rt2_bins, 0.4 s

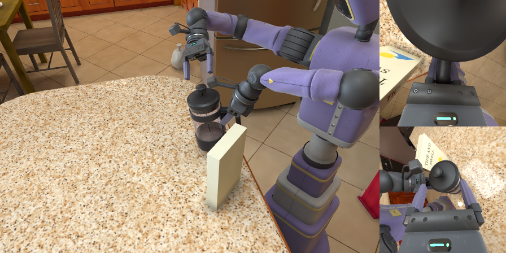R 323 -312 276, 57 61 -55, 41 -79 -45, 68. L 318 -204 163, 22 -40 -89, -88 -48 0, 19. Camera 829 208 736, -49 -55 -68, -73 69 -3

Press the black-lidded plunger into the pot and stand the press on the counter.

0 111 108 145 128 128 128 1 128 121 93 100 112 127 255
